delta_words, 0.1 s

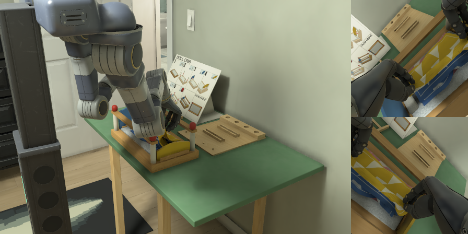R -47 640 1382, -23 96 -14, 73 27 63, 0, tips 14 36 124, 23 49 125, 5 50 126, -13 47 122, -28 49 109. L -148 643 1542, -22 97 -14, -91 -25 -33, 0, tips 16 -41 123, 21 -54 126, 4 -52 124, -12 -48 122, -28 -49 109. Base. Camera 783, 0 40 92, 100 0 0

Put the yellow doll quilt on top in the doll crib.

R left 12 down 14 near 8 tipnear 1 tipleft 1t504524491i496485494m500491496r500500500l500500500 L left 12 down 15 near 7 tipnear 1 tipleft 2t502482493i499515494m500505498r500499500l500500500 B500500500
